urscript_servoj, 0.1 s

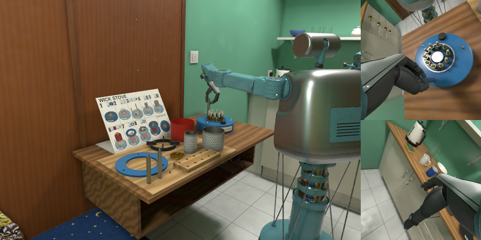R joints 73 99 -38 113 78 -84 44, 423 -521 283, 0 0 -100, 88 -48 0, 96, tips 15 -12 123, 21 106 124, 4 106 125. L joints 104 36 -85 43 102 -101 -109, 600 380 165, 17 33 -93, 43 83 37, 13, tips 16 -31 124, 21 -59 125, 4 -59 126. Torso joints 241. Base. Camera -1010 933 538, 94 -21 -29, -21 -98 2
servoj([1.2679, 1.7228, -0.6562, 1.9738, 1.3551, -1.4735, 0.7646]) # right
rq_move(0) # right
set_thumb([0.015, -0.012, 0.123]) # right
set_index([0.021, 0.106, 0.124]) # right
set_middle([0.004, 0.106, 0.125]) # right
servoj([1.8121, 0.6347, -1.4906, 0.7418, 1.7718, -1.7684, -1.9040]) # left
rq_move(221) # left
set_thumb([0.016, -0.031, 0.124]) # left
set_index([0.021, -0.059, 0.125]) # left
set_middle([0.004, -0.059, 0.126]) # left
set_torso([0.241])
set_base([0.000, 0.000, 0.0000])

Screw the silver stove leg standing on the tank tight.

servoj([1.2680, 1.7242, -0.6567, 1.9741, 1.3563, -1.4724, 0.7643]) # right
servoj([1.8131, 0.6184, -1.4933, 0.7572, 1.7027, -1.8690, -2.3714]) # left
rq_move(254) # left
set_thumb([0.014, -0.044, 0.120]) # left
set_index([0.021, -0.053, 0.123]) # left
set_middle([0.004, -0.054, 0.123]) # left
set_base([0.000, 0.000, 0.0002])
